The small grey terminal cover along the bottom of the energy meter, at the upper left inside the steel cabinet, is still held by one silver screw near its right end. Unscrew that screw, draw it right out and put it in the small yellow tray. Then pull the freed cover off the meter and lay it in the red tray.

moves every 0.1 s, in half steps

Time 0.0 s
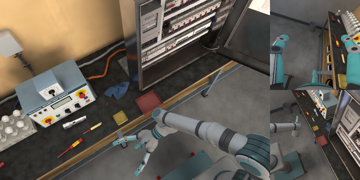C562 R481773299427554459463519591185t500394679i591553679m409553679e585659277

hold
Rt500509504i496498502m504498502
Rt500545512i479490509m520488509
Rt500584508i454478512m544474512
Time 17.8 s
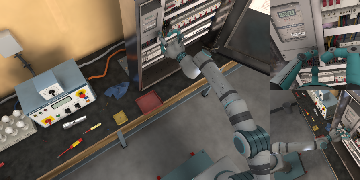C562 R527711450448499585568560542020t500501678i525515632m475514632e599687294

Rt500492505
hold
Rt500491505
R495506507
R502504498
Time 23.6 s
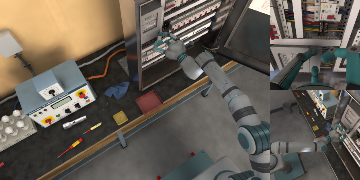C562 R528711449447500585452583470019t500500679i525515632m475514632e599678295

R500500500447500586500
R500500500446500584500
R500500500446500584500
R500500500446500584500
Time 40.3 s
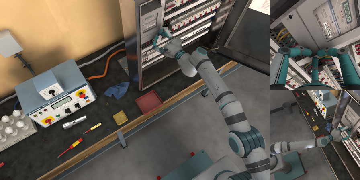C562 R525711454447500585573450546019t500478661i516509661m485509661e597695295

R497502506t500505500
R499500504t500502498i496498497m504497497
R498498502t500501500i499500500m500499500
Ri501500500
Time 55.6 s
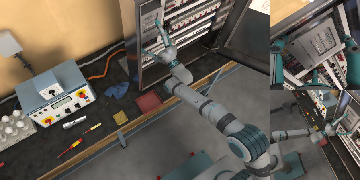C562 R515699439449474582581452535185t500394678i592553679m409553679e587675290

R488500518
R492498515
R493500511
hold
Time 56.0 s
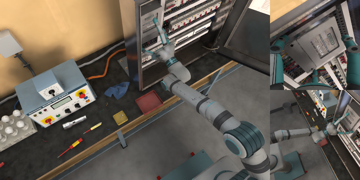C562 R513699443449474582581452535185t500394678i592553679m409553679e586676293

R498500502
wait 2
R500500500
hold
Rt500504500i499499499m501499499
Rt500511503i488493504m513492504
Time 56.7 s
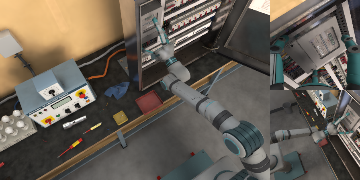C562 R513699443449474582581452535185t500397679i590552679m410552679e585676293

Rt500517505i482490505m517490505
Rt500518505i482489505m518490505
Rt500513503i486492503m516491503
Rt500511502i490494501m520487504
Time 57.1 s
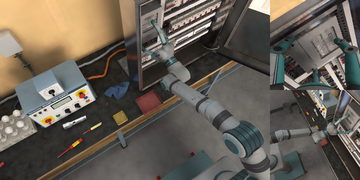C562 R513700443449474582581452535156t500410683i570540684m421548682e585676293

Rt500512502i492496500m520486504
Rt500515502i494497499
Rt500518502i494497498
Rt500521502i494497498
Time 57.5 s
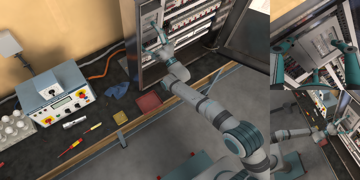C562 R513700443449475582580452535148t500411683i561535683m422549683e586676293

Rt500525502i494496498m519485503
hold
hold
hold
R506494499
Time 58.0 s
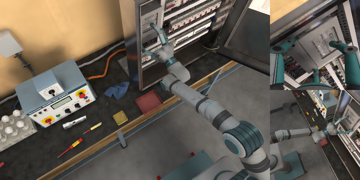C562 R512700443449475582580452536144t500413683i556532682m422550682e585676293

R509496495
R511496491
R514498484
R514498482
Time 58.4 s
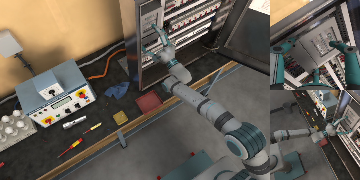C562 R515700440449474582581452535143t500415683i556532682m422552682e587676292

R514498482
R514500480
R516500480
R518500482
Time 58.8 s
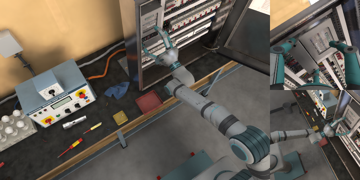C562 R518700436449474582581452535142t500416684i556532682m423554682e589673288

R518502485
R519504489
hold
hold
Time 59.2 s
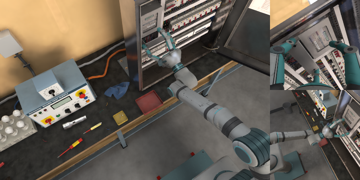C562 R521700434449474582581452535142t500416684i556532682m423554682e591672285

hold
hold
R506498497
R513498490
R523500477
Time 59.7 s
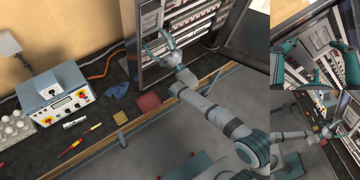C562 R523700432449474582581452535142t500416684i556532682m423554682e592672284

R535504461
R541506446500500498500
R540516436498500498500
R524540438491500495500
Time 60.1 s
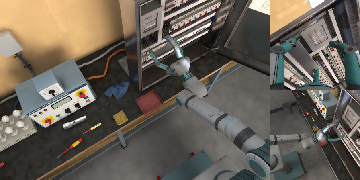C562 R531703420449476583580452536142t500416684i556532682m423554682e598669275

R505566447483500490500
R488586455476502485500
R477598461474502483500
R475602463472500484500
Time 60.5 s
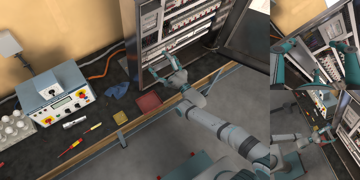C562 R528724410448497586575450544142t500416684i556532682m423554682e600667268

R475604465471500482500
R473604465471500482500
R473604463469502482500
R475604463469502482500
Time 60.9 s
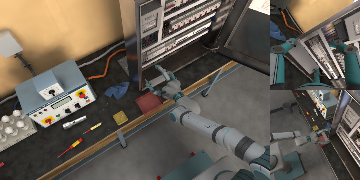C562 R522748402451523584569452554142t500416684i556532682m423554682e598666269

R475604465471500482500
R473604465472500484500
R473602465470500484500
R474600469472500484500
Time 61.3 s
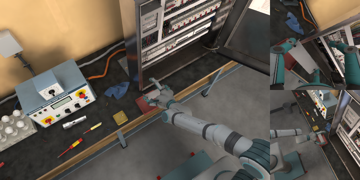C562 R517772394456546577564456563142t500416684i556532682m423554682e591666275

R475594477476500485500
R477582491482500488500
R479568507489500493500
R482556516
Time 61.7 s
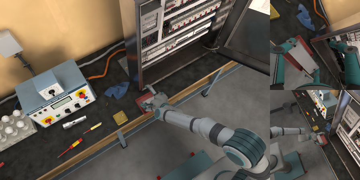C562 R512790393460558571561459568142t500416684i556532682m423554682e581670284

R486544520498498500500
R490526515
R495514509
R499504504500500500500
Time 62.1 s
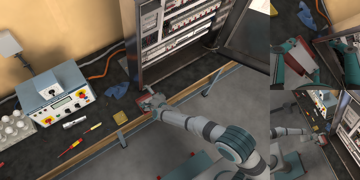C562 R510796396459558570560459569142t500416684i556532682m423554682e577675289

hold
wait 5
R500500500
R500504498
R500508498498500500500
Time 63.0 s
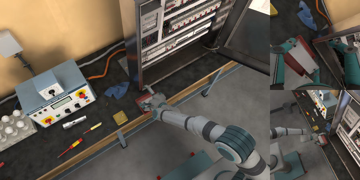C562 R510796396459558570560459569142t500416684i556532682m423554682e577675289

R500508498
R498508498
R498508498498498500500
R500508498
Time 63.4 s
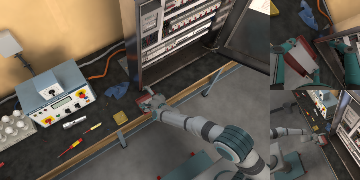C562 R509799396459559569560461569142t500416684i556532682m423554682e576676289

R502508498
R502510498
R500510500
R500510500
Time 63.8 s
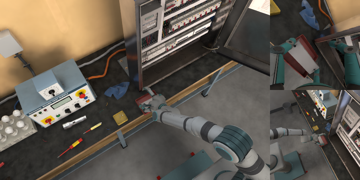C562 R510801395459559569560461570142t500416684i556532682m423554682e576677290

R500510500
R500508500
R500508500
R500508500
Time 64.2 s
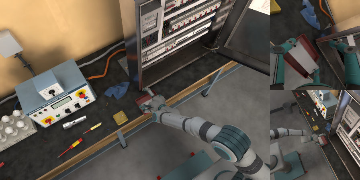C562 R510803395459559569560461570142t500416684i556532682m423554682e575679290

R500510500
R500510500
R500510500
R500510500
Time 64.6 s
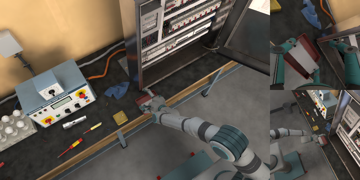C562 R509805395459559569560461570142t500416684i556532682m423554682e574680291

R500510500
R500508500
hold
hold
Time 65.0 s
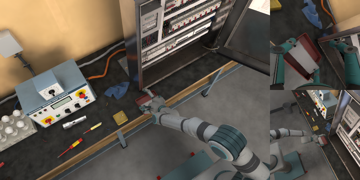C562 R509807395458559569560461570142t500416684i556532682m423554682e574682291

hold
Rt500499502i494497497m502499502
Rt500504503m506497504
Rt500505503m508495504
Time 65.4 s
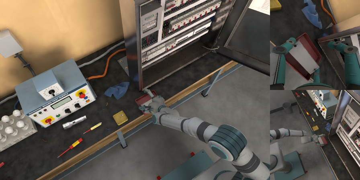C562 R509807395458559569560461570138t500416686i551529679m424555683e574681291

Rt500501502m507495504
Rt500495500m502496502
Rt500487497m496497500
hold
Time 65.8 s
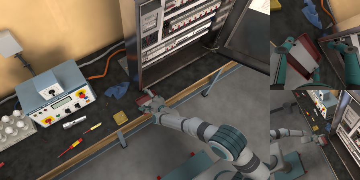C562 R509807395458559569560461570144t500407685i550529679m423553685e574681291

Rt500495497m485509493
Rt500502499m484512491
Rt500503500m481514489
Rt500499499m494502497
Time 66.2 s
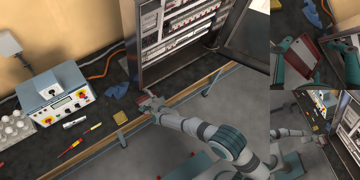C562 R509807395459559569560461570159t500406683i550529679m405566675e574681291

Rt500496498m501493502
Rt500499496i532519500m513482504
R502494498t500490496i538522501m502491502
R503488496t500491498
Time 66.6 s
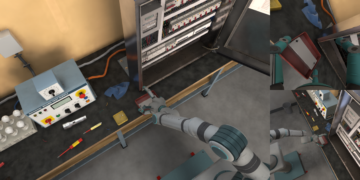C562 R510806395459559569560461570180t500399679i582547681m411552679e574681291

R508478487t500492499i516509498m495501500
R514464480500500502500t500498500
R516448472502500502500
R521440463502498502500
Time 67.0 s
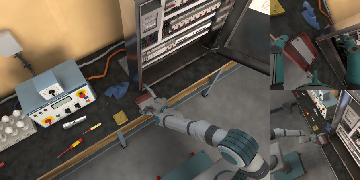C562 R513797390458558570560460569185t500394679i592553679m408553679e579675286

R528430456503498504500
R532426451505498505500
R530430454505498505500
R527440458504498503500
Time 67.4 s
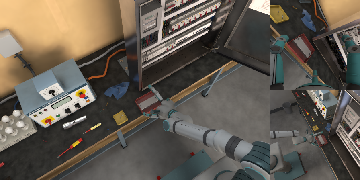C562 R519782379454554571560460569185t500394679i592553679m408553679e592666272

R518458471504498503500
R510476485
R503492494
hold
